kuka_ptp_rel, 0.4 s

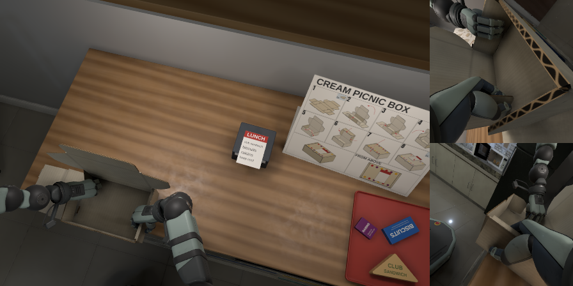R joints 93 24 69 68 50 -50 -119, 479 -68 889, -34 5 -94, -5 100 7, 10, tips 16 28 104, 18 51 104, 4 51 104, -10 51 101. L joints 122 15 11 104 -14 10 -79, 542 134 876, 29 14 -95, -47 88 -2, 0, tips 12 -32 104, 17 -41 104, 3 -41 103, -10 -41 101. Torso joints 735. Base. Camera 406 -318 1952, 35 11 -93, 30 -95 0

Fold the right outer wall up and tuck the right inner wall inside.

R: PTP_REL {A1 2.11, A2 0.79, A3 0.56, A4 1.71, A5 0.88, A6 -0.47, A7 1.23}
R: GRIP(27.8)
R: SET_thumb({thumb_x -1.8, thumb_y -13.3, thumb_z 0.6})
R: SET_index({index_x 0.1, index_y 13.1, index_z 1.4})
R: SET_middle({middle_x 0.0, middle_y 9.4, middle_z 0.7})
R: SET_ring({ring_x 0.0, ring_y 10.1, ring_z 0.6})
L: PTP_REL {A1 0.19, A2 -0.01, A3 0.00, A4 0.20, A5 0.04, A6 0.07, A7 0.03}
L: GRIP(0.1)
